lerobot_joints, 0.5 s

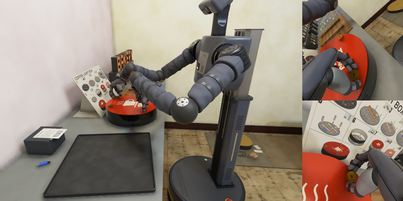R joints 46 22 -45 94 11 -100 68, 614 -174 98, 1 -1 -100, 86 -52 2, 28, tips 10 24 123, 24 66 124, 7 68 124, -10 41 61, -22 40 55. L joints 58 33 -66 103 91 -72 -44, 437 28 99, -1 -2 -100, 24 97 -2, 29, tips 16 -25 124, 23 -69 126, 6 -69 125, -10 -40 66, -21 -39 59. Torso joints 651. Base. Camera 481 927 504, -8 -92 -37, -100 9 0
{"right_j1.pos": 46.5, "right_j2.pos": 22.4, "right_j3.pos": -45.2, "right_j4.pos": 94.5, "right_j5.pos": 11.2, "right_j6.pos": -100.4, "right_j7.pos": 67.8, "right_grip.pos": 30, "right_thumb_x.pos": 10.1, "right_thumb_y.pos": 23.5, "right_thumb_z.pos": 123.4, "right_index_x.pos": 23.7, "right_index_y.pos": 66.3, "right_index_z.pos": 124.4, "right_middle_x.pos": 7.0, "right_middle_y.pos": 67.5, "right_middle_z.pos": 124.4, "right_ring_x.pos": -9.9, "right_ring_y.pos": 40.8, "right_ring_z.pos": 60.5, "right_little_x.pos": -22.0, "right_little_y.pos": 39.9, "right_little_z.pos": 55.3, "left_j1.pos": 57.8, "left_j2.pos": 33.2, "left_j3.pos": -65.9, "left_j4.pos": 102.7, "left_j5.pos": 91.1, "left_j6.pos": -71.9, "left_j7.pos": -44.4, "left_grip.pos": 31, "left_thumb_x.pos": 15.7, "left_thumb_y.pos": -24.6, "left_thumb_z.pos": 124.5, "left_index_x.pos": 23.4, "left_index_y.pos": -69.0, "left_index_z.pos": 125.6, "left_middle_x.pos": 6.0, "left_middle_y.pos": -69.1, "left_middle_z.pos": 125.3, "left_ring_x.pos": -9.5, "left_ring_y.pos": -39.9, "left_ring_z.pos": 66.1, "left_little_x.pos": -21.4, "left_little_y.pos": -38.9, "left_little_z.pos": 59.4, "t1.pos": 651.3, "forward.pos": 0.0, "left.pos": 0.0, "turn_left.pos": 0.0}

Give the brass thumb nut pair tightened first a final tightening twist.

{"right_j1.pos": 47.3, "right_j2.pos": 22.4, "right_j3.pos": -44.7, "right_j4.pos": 95.2, "right_j5.pos": 11.7, "right_j6.pos": -101.8, "right_j7.pos": 67.3, "right_grip.pos": 37, "right_thumb_x.pos": 15.0, "right_thumb_y.pos": 21.4, "right_thumb_z.pos": 124.1, "right_index_x.pos": 23.7, "right_index_y.pos": 71.2, "right_index_z.pos": 125.4, "right_middle_x.pos": 6.1, "right_middle_y.pos": 71.5, "right_middle_z.pos": 125.4, "right_ring_x.pos": -9.8, "right_ring_y.pos": 41.2, "right_ring_z.pos": 64.6, "right_little_x.pos": -20.9, "right_little_y.pos": 38.6, "right_little_z.pos": 58.9, "left_j1.pos": 58.5, "left_j2.pos": 33.2, "left_j3.pos": -65.5, "left_j4.pos": 103.1, "left_j5.pos": 91.6, "left_j6.pos": -72.6, "left_j7.pos": -43.8, "left_grip.pos": 37, "left_thumb_x.pos": 14.7, "left_thumb_y.pos": -22.1, "left_thumb_z.pos": 124.5, "left_index_x.pos": 23.4, "left_index_y.pos": -71.5, "left_index_z.pos": 125.6, "left_middle_x.pos": 6.0, "left_middle_y.pos": -71.6, "left_middle_z.pos": 125.3, "left_ring_x.pos": -9.5, "left_ring_y.pos": -39.9, "left_ring_z.pos": 65.4, "left_little_x.pos": -21.0, "left_little_y.pos": -38.9, "left_little_z.pos": 58.5, "t1.pos": 651.4, "forward.pos": -0.1, "left.pos": 0.0, "turn_left.pos": 0.0}
